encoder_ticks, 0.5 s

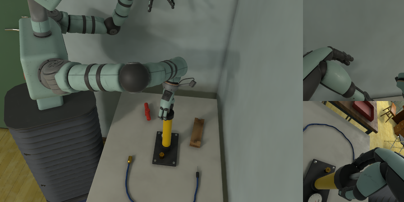R joints 107 71 -114 100 -106 109 -31, 438 -334 986, 14 10 -98, -79 -59 -17, 41, tips 12 12 104, 18 67 105, 4 65 105. L joints 76 13 1 95 91 -109 88, 523 -22 1300, -13 -80 -59, -94 28 -18, 81, tips 13 10 103, 18 -89 104, 3 -90 105. Torso joints 270. Base. Camera 96 -1040 1799, 26 68 -69, 94 -35 0
3263,2851,756,3188,847,3288,1700,41,12,12,104,18,67,105,4,65,105,2911,2201,2057,3125,3087,807,3049,81,13,10,103,18,-89,104,3,-90,105,270,0,0,2048

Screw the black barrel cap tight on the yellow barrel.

3127,2912,906,3089,1072,3227,2267,27,15,32,100,17,54,103,4,58,103,2910,2201,2057,3127,3088,807,3051,81,13,10,103,18,-89,104,3,-90,105,270,0,0,2048
